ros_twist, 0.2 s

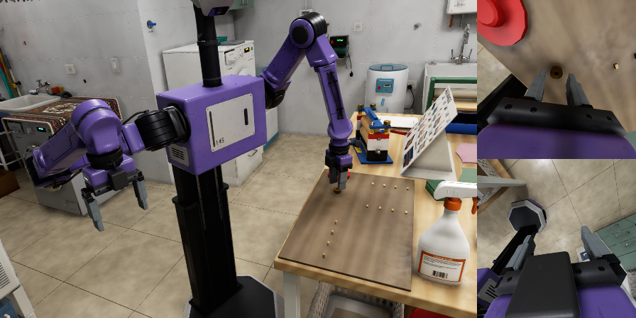R 258 -460 270, 0 0 -100, 0 -100 0, 94. L 352 281 50, 0 0 -100, 91 -41 0, 42. Base. Camera 908 -674 661, -68 60 -42, 69 72 -9

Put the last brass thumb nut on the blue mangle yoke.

right_twist: {linear: {x: 0.000, y: 0.000, z: 0.000}, angular: {x: 0.00, y: 0.00, z: 0.00}}
right_gripper: {position: 0.094}
left_twist: {linear: {x: 0.000, y: -0.001, z: -0.066}, angular: {x: 0.00, y: 0.00, z: 0.00}}
left_gripper: {position: 0.042}
cmd_vel: {linear: {x: 0.000, y: 0.000}, angular: {z: 0.00}}
